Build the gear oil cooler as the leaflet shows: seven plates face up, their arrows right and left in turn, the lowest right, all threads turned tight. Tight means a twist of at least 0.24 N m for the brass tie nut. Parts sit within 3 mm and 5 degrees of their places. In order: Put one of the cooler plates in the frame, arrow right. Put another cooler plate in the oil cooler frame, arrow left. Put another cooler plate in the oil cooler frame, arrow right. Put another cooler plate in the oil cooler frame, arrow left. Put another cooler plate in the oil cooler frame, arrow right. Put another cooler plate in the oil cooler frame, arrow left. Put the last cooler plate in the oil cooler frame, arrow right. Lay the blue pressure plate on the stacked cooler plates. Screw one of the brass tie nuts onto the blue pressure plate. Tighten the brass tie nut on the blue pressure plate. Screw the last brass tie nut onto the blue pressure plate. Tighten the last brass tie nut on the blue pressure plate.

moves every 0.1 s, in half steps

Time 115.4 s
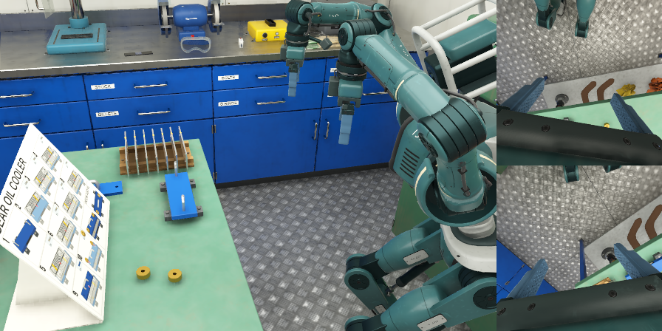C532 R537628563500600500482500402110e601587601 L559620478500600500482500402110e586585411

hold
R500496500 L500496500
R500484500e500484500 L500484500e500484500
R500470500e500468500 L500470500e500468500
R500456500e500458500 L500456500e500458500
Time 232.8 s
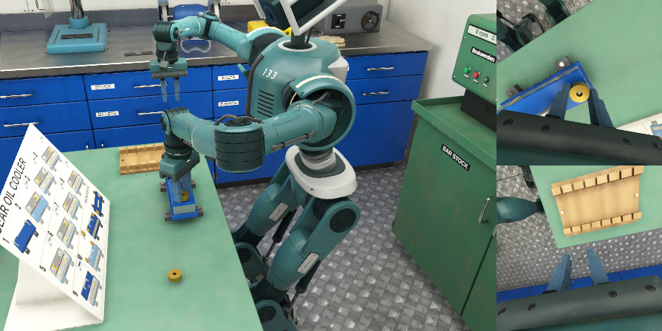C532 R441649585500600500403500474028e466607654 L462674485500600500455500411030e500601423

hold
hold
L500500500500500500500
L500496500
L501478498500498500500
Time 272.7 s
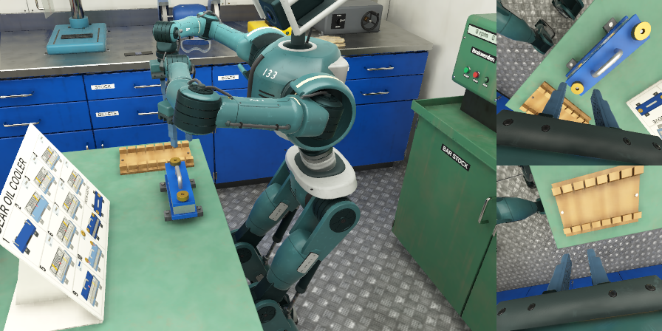C532 R441649585500600500403500474028e466607654 L459652521499600500431499428042e479595449

L533462476
L520478485
hold
L503498499
hold
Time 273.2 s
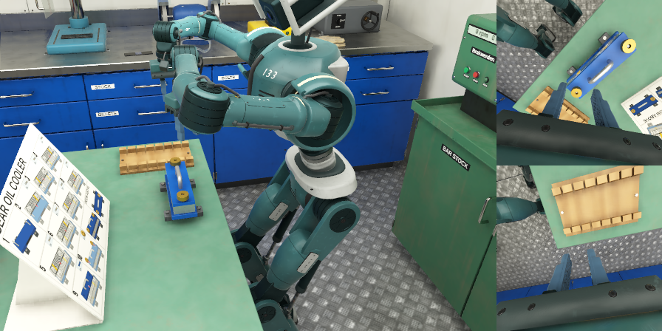C532 R441649585500600500403500474028e466607654 L464646518499600500431500428042e482592445

L500500500
hold
hold
hold
hold
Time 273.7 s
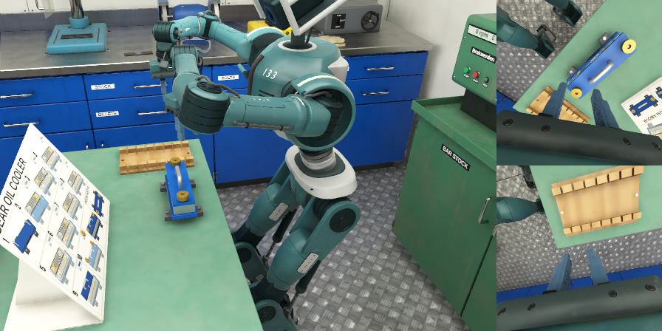C532 R441649585500600500403500474028e466607654 L464646518500600500431500428042e482592445

hold
hold
hold
hold
hold
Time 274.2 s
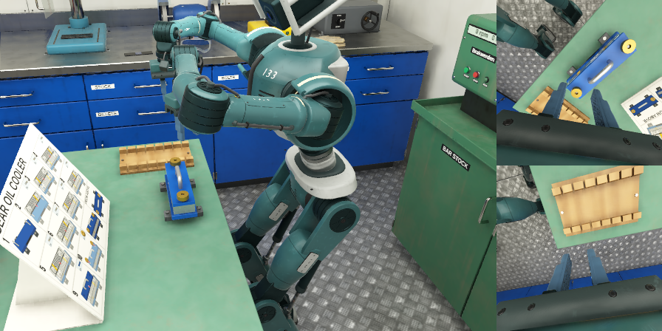C532 R441649585500600500403500474028e466607654 L464646518500600500431500428042e482592445

done
